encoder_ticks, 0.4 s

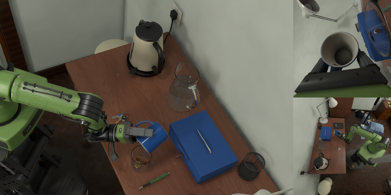R joints -6 91 19 99 24 -110 -69, 542 136 173, 97 18 19, 13 30 -95, 79. Torso joints 302. Camera 658 -543 1409, -13 56 -82, 94 32 7
1985,3079,2265,3177,2324,793,1259,79,302

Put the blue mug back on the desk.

1991,2989,2297,3259,2386,945,1146,70,302
